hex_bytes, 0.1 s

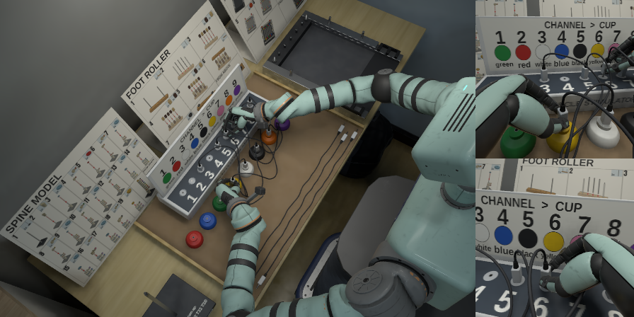R -96 1185 678, -56 71 -42, -70 -14 70, 1, tips 14 28 104, 16 47 106, 6 38 52. L -81 1208 518, 20 69 70, 94 7 -35, 1, tips 12 -29 104, 13 -48 105, 6 -37 53. Base. Camera 1273, -5 90 44, 100 5 0

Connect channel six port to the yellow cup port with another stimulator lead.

7F27FB80C7FE7E7820FFF8028117F180C7E87EA8008008007FA7FD8117DC7987E5FFF80C7E67F380D81A7F3800800800800800800
